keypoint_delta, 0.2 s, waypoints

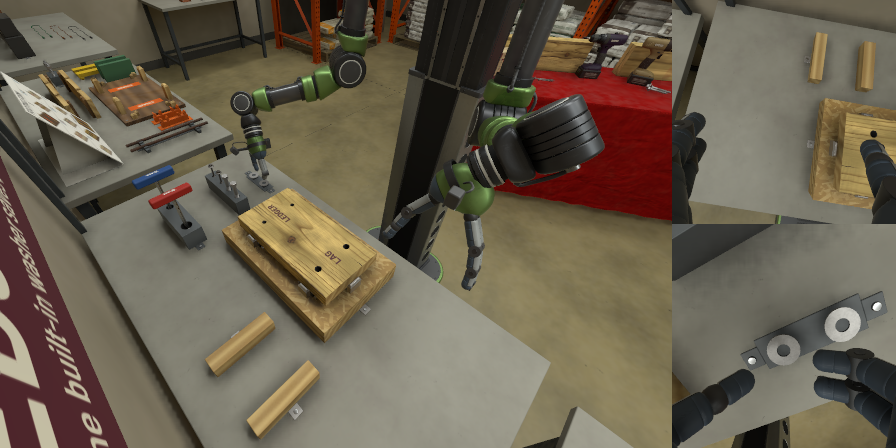R -252 673 866, 0 100 0, -43 0 90, 44, tips 0 -31 129, 12 30 131, -12 30 131. L 158 392 302, -30 88 -36, -77 0 64, 126, tips 0 75 145, 12 -73 147, -12 -74 147. Base. Camera 1525, 1 73 68, 100 -2 0

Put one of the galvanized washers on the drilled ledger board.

R500515500502500496498500504t500500500i500500500m500500500 L500499499499500501499501500t500500500i500500499m500500500 B500500500
